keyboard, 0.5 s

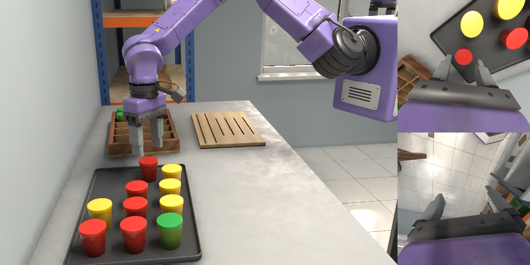R 709 123 1521, 0 100 0, -84 0 -53, 94. L -123 333 816, 0 100 0, -58 0 -82, 56. Base. Camera 425, 0 35 94, 100 1 0

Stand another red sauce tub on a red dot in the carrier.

L> d1 f34
